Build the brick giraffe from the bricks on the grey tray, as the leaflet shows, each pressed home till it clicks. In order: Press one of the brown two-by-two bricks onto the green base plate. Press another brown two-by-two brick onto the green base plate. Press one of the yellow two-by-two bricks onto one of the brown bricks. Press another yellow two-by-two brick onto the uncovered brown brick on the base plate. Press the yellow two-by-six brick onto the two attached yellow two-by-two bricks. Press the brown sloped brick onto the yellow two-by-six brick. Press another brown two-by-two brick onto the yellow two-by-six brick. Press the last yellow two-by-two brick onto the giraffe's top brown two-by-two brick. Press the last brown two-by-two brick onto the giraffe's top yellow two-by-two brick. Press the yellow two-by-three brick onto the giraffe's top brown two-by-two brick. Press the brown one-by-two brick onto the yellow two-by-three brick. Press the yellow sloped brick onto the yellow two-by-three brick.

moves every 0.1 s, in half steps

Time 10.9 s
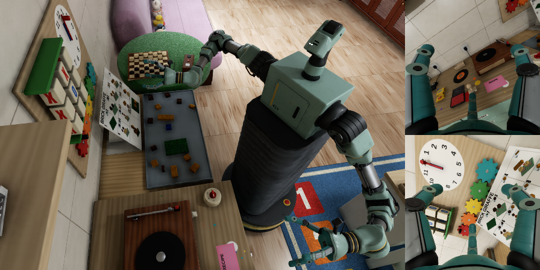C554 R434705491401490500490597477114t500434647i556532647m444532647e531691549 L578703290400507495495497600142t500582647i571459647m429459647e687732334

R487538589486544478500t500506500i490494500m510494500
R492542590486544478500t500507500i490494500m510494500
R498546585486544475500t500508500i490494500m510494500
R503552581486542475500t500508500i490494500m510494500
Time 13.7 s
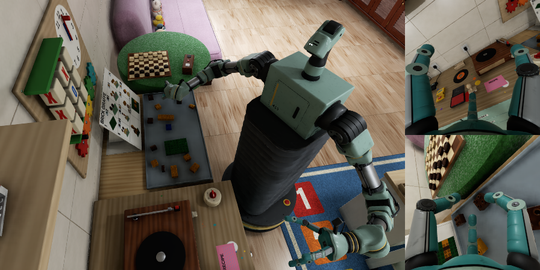C554 R452775536465562570528579445051t500466646i529517646m471517646e533724532 L578703290400507495495497600142t500582647i571459647m429459647e687732334

R497536515
R497532515499498502500
R499526512
hold
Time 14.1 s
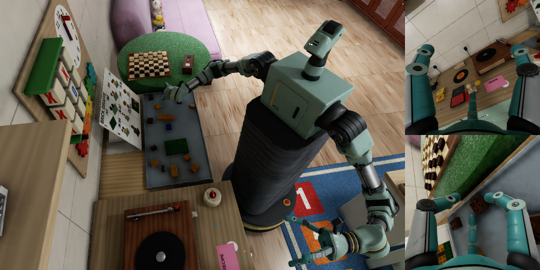C554 R451780538464562570528579445051t500466646i529517646m471517646e533724532 L578703290400507495495497600142t500582647i571459647m429459647e687732334

R505508504500500500500
R504502501
hold
hold
hold
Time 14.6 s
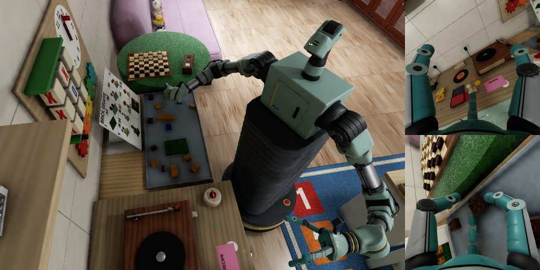C554 R450781538464562570528579445051t500466646i529517646m471517646e532724531 L578703290400507495495497600142t500582647i571459647m429459647e687732334

Rt500508500i493496500m507496500
Rt500511500i490494500m510494500
Rt500511500i490494500m510494500
Rt500503499i496497498m504497498
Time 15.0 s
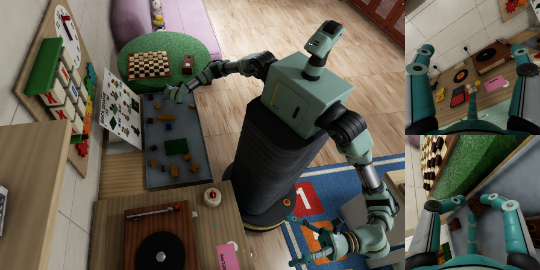C554 R451781538464562570528579445033t500477646i522512647m478512647e532725531 L578703290400507495495497600142t500582647i571459647m429459647e687732334

Rt500510495i485492492m515492492
Rt500519490i473486483m527486483
Rt500525486i466482476m534482476
Rt500517490
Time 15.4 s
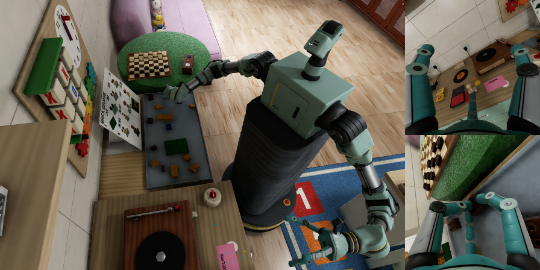C554 R451781538464562570528579445016t500493638i521503643m480503643e532725531 L578703290400507495495497600142t500582647i571459647m429459647e687732334

Rt500509495m533489478
Rt500506497i466491478m534491478
hold
hold
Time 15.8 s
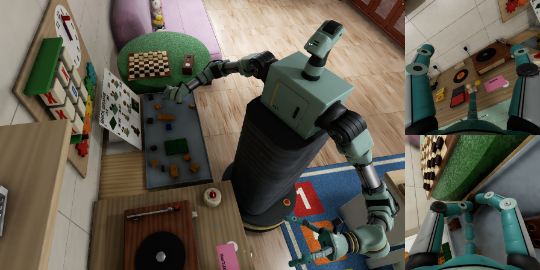C554 R451781538464562570528579445016t500493638i520503643m480503643e532725531 L578703290400507495495497600142t500582647i571459647m429459647e687732334

R506496499
R506492499
R506484499i465492478
R504476501m535492478
R507466490500498500500t500506497
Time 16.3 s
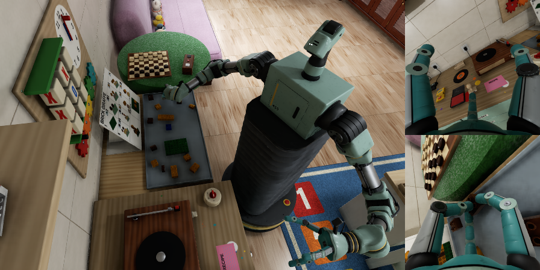C554 R451780538464562570528579445016t500493638i520503643m480503643e532724532 L578703290400507495495497600142t500582647i571459647m429459647e687732334

R513456475500492500500
R522450449500482500500
R532452422500470500500i465493478
R539462402500460500500t500505497
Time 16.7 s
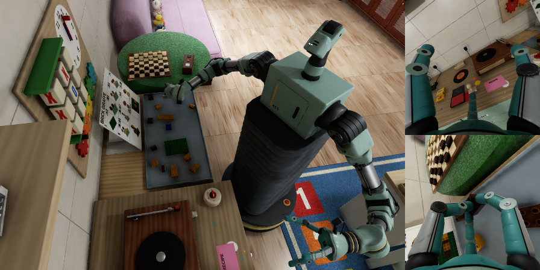C554 R452773532458562567532579448016t500493638i520503643m480503643e534722534 L578703290400507495495497600142t500582647i571459647m429459647e687732334

R542472390500454500500i464493477
R544480384500452500500m536493477
R544486384500452500500
R545492382500452500500
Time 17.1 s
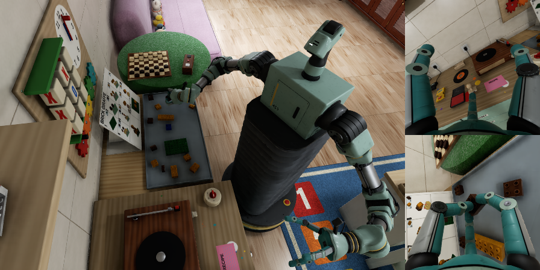C554 R457769516445562556543579456016t500494638i520503643m480503643e537722536 L578703290400507495494497600142t500582647i571459647m429459647e687732334

R545494382500450500500t500504498
R545498380500450500500
R545498380500450500500
R545502380500450500500i464493476m537493476
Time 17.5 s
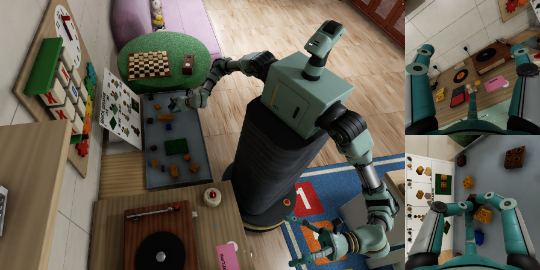C554 R464769495431561538554579471016t500493638i520503643m480503643e537724535 L578703290400507495495497600142t500582647i571459647m429459647e687732334

R545504380500450500500
R544508381500450500500t500503498i463493476
R545510380498450499500
R543512378498450499500
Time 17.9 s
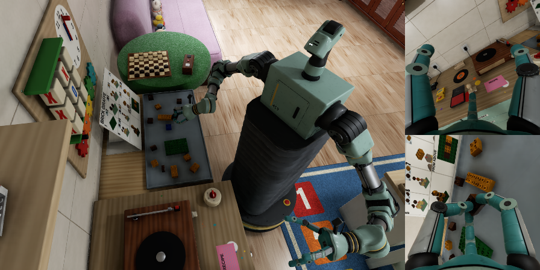C554 R470770475423562518560579487016t500493638i520503643m480503643e536727532 L578703290400507495495497600142t500582647i571459647m429459647e687732334

R543514376500450500500t500503499
R543518376499452502500i463493475m537493475
R545522377499452502500t500502499
R540526386500456500500m538493475
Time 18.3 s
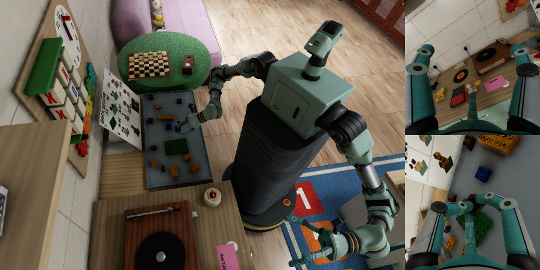C554 R475772458421562500562579501016t500493639i520503643m480503643e534732526 L578703290400507495495497600142t500582647i571459647m429459647e687732334

R535528400500464500500
R527528421500472500500i462493475
R522524442
R516518465t500501500
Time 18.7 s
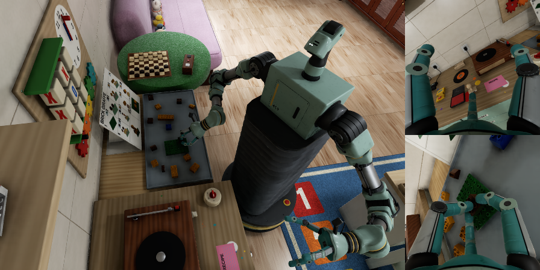C554 R480777442423562485560579512016t500493638i520503643m480503643e533736520 L578703290400507495495497600142t500582647i571459647m429459647e687732334

Rm538494475
R506504492
hold
R504500498
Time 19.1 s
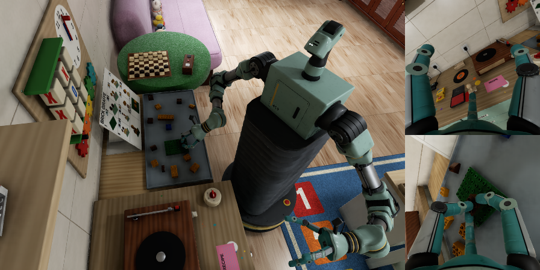C554 R481778439423562483560579514016t500493639i520503643m480503643e534737518 L578703290400507495495497600142t500582647i571459647m429459647e687732334

Ri462494475
hold
R503500500501498496500t500500501
R503504500502498487500m538495475
R500506500503498482500i463494476m538495476
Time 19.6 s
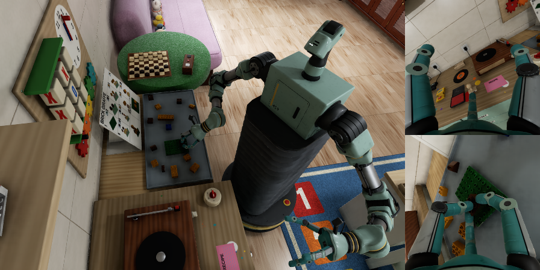C554 R481779439425564483563576514016t500493639i520503643m480503643e533737518 L578703290400507495495497600142t500582647i571459647m429459647e687732334

R500506500504500484500t500499501i464495478m536496478
R500504500504500488500t500498501i465496478
R503504500t500497501i465497479m535497479
R504506501t500496502i465497480m535497480
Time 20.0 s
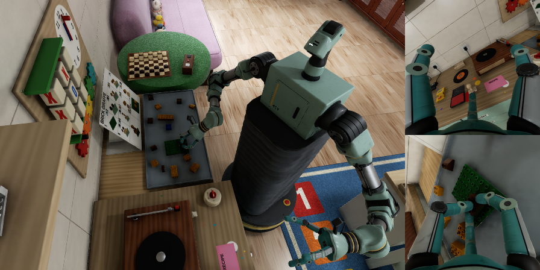C554 R481780439430569484568572516016t500493639i520504643m480504643e531736518 L578703290400507495495497600142t500582647i571459647m429459647e687732334

R504506501t500497502i464496478m536496478
R504508501t500499501i461494473m540494473
R503508500i460493473
R506512499i461494474m539495475
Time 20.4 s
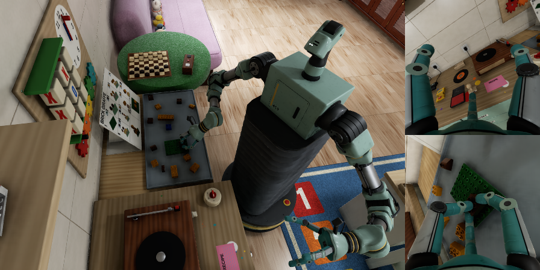C554 R481781439430569484568572516016t500493639i520503643m480503643e531736518 L578703290400507495495497600142t500582647i571459647m429459647e687732334

R507516500i462495476m538496476
R510522500
R510528500i462495475m538496475
R510532500t500498502m539496475
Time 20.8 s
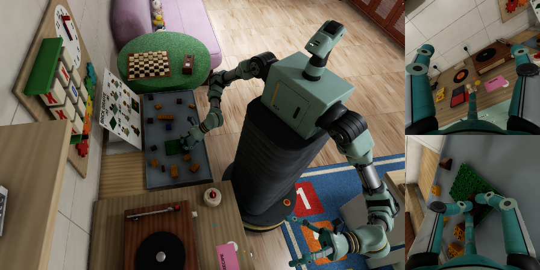C554 R481782439429568484567573515016t500492638i520503643m480503643e532736518 L579703290400507495495497600142t500582647i571459647m429459647e687732334

R510530500m538497476
R510532500t500509495i468491480m532491480
hold
R507522500 L501502498
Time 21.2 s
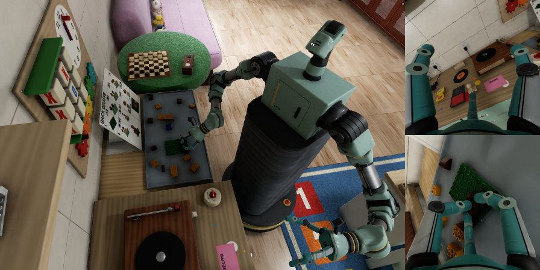C554 R481783439428567484566574515018t500490638i520500643m480500642e532737518 L579703290400507495495497600142t500582647i571459647m429459647e687732334

R504506498
R501498498
hold
hold
